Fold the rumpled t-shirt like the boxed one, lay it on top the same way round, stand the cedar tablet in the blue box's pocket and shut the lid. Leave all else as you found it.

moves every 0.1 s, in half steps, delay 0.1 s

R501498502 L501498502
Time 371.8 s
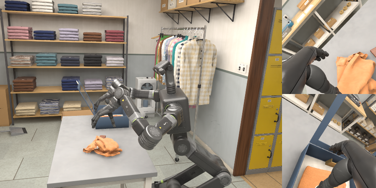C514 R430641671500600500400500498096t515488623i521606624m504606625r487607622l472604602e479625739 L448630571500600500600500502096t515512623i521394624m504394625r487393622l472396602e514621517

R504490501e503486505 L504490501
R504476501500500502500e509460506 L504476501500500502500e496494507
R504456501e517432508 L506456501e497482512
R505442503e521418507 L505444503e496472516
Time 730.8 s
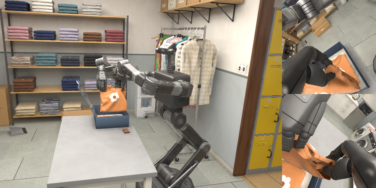C514 R431602673502600495522495403004t515535625i523553627m504555626r488547622l472549609e449589761 L465602681501600495528495404005t516463624i523444626m504443626r487449622l473449609e515575602

hold
hold
hold
hold
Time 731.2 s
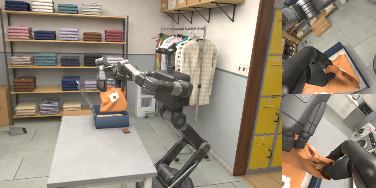C514 R431602673502600495522495403004t515535625i523553627m504555626r488547622l472549609e449589761 L465602681501600495528495404005t516463624i523444626m504443626r487449622l473449609e515575601

hold
hold
hold
hold
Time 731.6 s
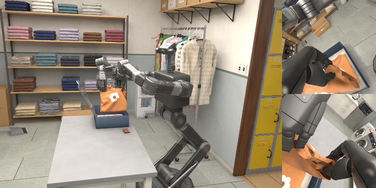C514 R431602673502600495522495403004t515535625i523553627m504555626r488547622l472549609e449589761 L465602681501600495528495404005t516463624i523444626m504443626r487449622l473449609e515575601

hold
hold
hold
hold
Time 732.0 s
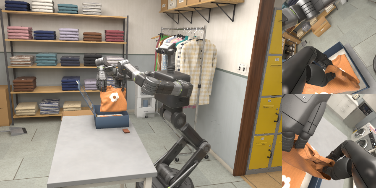C514 R431602673502600495522495403004t515535625i523553627m504555626r488547622l472549609e449589761 L465602681501600495528495404005t516463624i523444626m504443626r487449622l473449609e515575602

hold
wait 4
R501506502 L501506502
R501516504 L501516506
R501524506 L500524508
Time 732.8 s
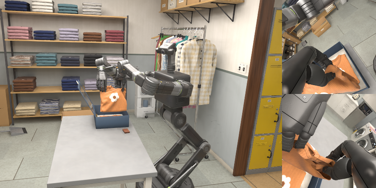C514 R431603673502600495522495403004t515535625i523553627m504555626r488547622l472549609e449589761 L465603681501600495528495404005t516463624i523444626m504443626r487449622l473449609e515575602

R501526506 L500526508
R501526506 L499526506
R501528506 L499528506
R501530506 L501530506
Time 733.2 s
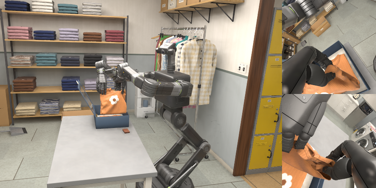C514 R431609674502600495522495403004t515535625i523553626m504555626r488547622l472549609e449593763 L464608683501600495528495404005t516463624i523444626m504443626r487449622l473449609e514578602

R501532506 L501532506
R501534504 L501532504
R501534502 L501534504
R502536500500500502500 L501534502
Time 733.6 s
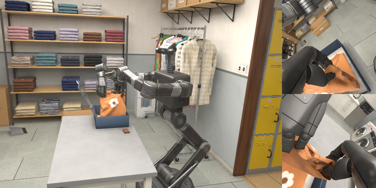C514 R430615676502600495522495403004t515535625i523553626m504555626r488547622l472549609e450596766 L463615684501600495528495404005t516463624i523444626m504443626r487449622l473449609e513581602

R502536500499500504500 L502536500e501516496
R504538501499500504500 L502538499e501518496
R504538501499500504500 L504540501e500516498
R504540501499498504500 L504540501
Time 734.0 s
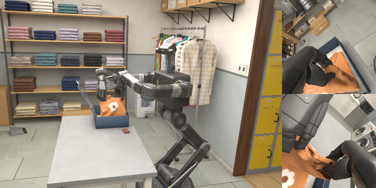C514 R430623676500600495522495403004t515535625i523553626m504555626r488547622l472549609e451600768 L463623684501600495528495404005t516463624i523444626m504443626r487449622l473449609e513585602

R502540500 L502540500
R502540499499498504500 L502540499
R502538499499500504500 L502538499
R504536501499500504500e504512509 L502538499
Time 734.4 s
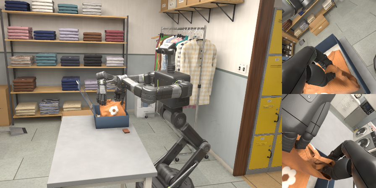C514 R430631676498600494523495403004t515535625i523553626m504555626r488547622l472549609e452604769 L463631685501600495528495404005t516463624i523444626m504443626r487449622l473449609e513589601

R503534505499500504500 L501534502
R501530511499500506500 L500532510
R500530516501498506500 L500530516
R496528524501498506500 L499528522
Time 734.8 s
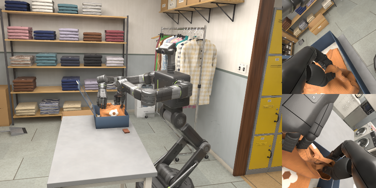C514 R430638677495600493523495403004t515535625i523553626m504555626r488547622l472549609e453607772 L463638686501600495528495404005t516463624i523444626m504443626r487449622l473449609e513593602

R495526528499498504500 L495526528
R497524530499500506500 L494524532
R497524530 L495524530
R498524526499500504500 L498524526
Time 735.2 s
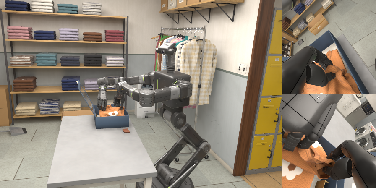C514 R429643683491599493524495403004t515535625i523553626m504555626r488547622l472549609e455609777 L462643691501600495528495404005t516463624i523444626m504443626r487449622l473449609e510596606

R498524524499498504500 L497524522e489508518
R499524520 L497522520
R497522520 L498522518
R498522518500500502500 L500522518
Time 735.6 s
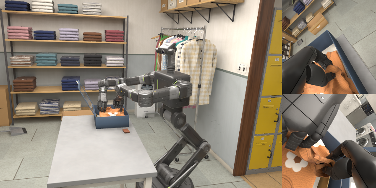C514 R428648687489599492525495403004t516535625i523553626m504555626r488547622l472549609e457611782 L461648696501600495528495404005t516463624i523444626m504443626r487449622l473449609e508598609

R498520518 L500520518
R500520516 L500518516
R501514515501500502500 L501516515
R502510509 L500510508
